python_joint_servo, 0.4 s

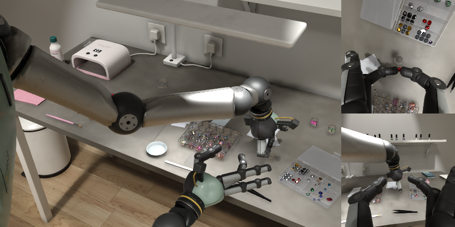R joints 29 23 -84 95 42 -2 119, 556 109 212, 77 62 15, 62 -78 5, 44, tips 0 -34 145, 23 103 129, 0 28 146, -23 103 129. L joints 44 -4 8 47 26 -72 18, 749 261 47, 27 1 -96, -65 -74 -19, 3, tips 0 13 128, 23 -89 140, 0 -7 130, -23 -89 140. Torso joints 774. Camera 283 -529 860, 17 78 -60, 97 -24 -4
right.servo_j([0.498, 0.399, -1.460, 1.663, 0.736, -0.041, 2.077])
right.gripper.move(0.044)
right.move_thumb(0.000, -0.034, 0.145)
right.move_index(0.023, 0.103, 0.129)
right.move_middle(0.000, 0.028, 0.146)
right.move_ring(-0.023, 0.103, 0.129)
left.servo_j([0.763, -0.074, 0.131, 0.816, 0.450, -1.257, 0.318])
left.gripper.move(0.003)
left.move_thumb(0.000, 0.013, 0.128)
left.move_index(0.023, -0.089, 0.140)
left.move_middle(0.000, -0.007, 0.130)
left.move_ring(-0.023, -0.089, 0.140)
torso.move(0.774)

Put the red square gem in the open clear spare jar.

right.servo_j([0.449, 0.343, -1.440, 1.622, 0.803, -0.023, 2.079])
right.gripper.move(0.034)
right.move_thumb(0.000, -0.028, 0.144)
right.move_index(0.023, 0.101, 0.130)
right.move_middle(0.000, 0.019, 0.144)
right.move_ring(-0.023, 0.101, 0.130)
left.servo_j([0.795, -0.075, 0.148, 0.755, 0.428, -1.209, 0.333])
left.gripper.move(0.000)
left.move_thumb(0.000, 0.011, 0.127)
left.move_index(0.023, -0.093, 0.137)
left.move_middle(0.000, -0.004, 0.128)
